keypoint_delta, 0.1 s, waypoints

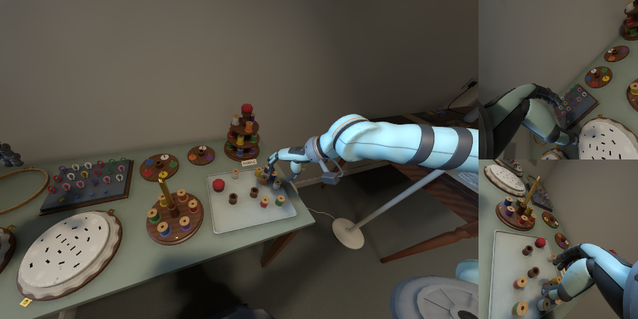R 150 346 294, -1 100 0, -81 -1 58, 40, tips 13 13 104, 20 66 105, 6 66 105. L -381 242 167, 4 100 3, 33 1 -94, 59, tips 13 -3 105, 20 -73 105, 6 -76 105. Base. Head -20 31. Camera 519, 6 71 70, 100 -9 0

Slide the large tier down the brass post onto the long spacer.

R499500500504501497497501502t500500500i500499500m500500500 L508532533510500531511498493t500489500i500505500m500511500 B500499500 E502500
